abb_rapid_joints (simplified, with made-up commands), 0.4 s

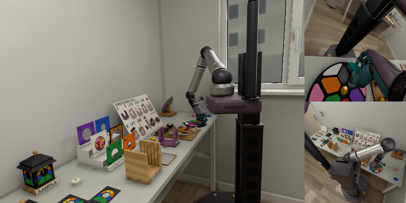R joints 80 60 23 110 147 -54 19, 168 -258 29, 2 -5 -100, -63 78 -5, 14, tips 17 27 107, 17 66 108, 6 45 62, -10 43 56, -22 42 51. Torso joints 774. Base. Camera 277 1243 485, 18 -97 -18, -98 -17 -6
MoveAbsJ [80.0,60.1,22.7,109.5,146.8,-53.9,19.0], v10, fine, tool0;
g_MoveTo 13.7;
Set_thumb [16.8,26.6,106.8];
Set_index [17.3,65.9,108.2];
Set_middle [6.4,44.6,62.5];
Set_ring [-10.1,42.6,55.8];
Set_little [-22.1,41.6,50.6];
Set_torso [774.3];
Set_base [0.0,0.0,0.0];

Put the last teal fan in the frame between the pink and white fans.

MoveAbsJ [80.2,61.0,22.6,108.7,147.0,-54.4,19.2], v10, fine, tool0;
g_MoveTo 0.0;
Set_thumb [16.4,31.4,104.0];
Set_index [18.4,58.9,105.4];
Set_middle [6.4,44.6,62.4];
Set_ring [-10.5,42.1,56.4];
Set_little [-21.6,41.5,51.0];
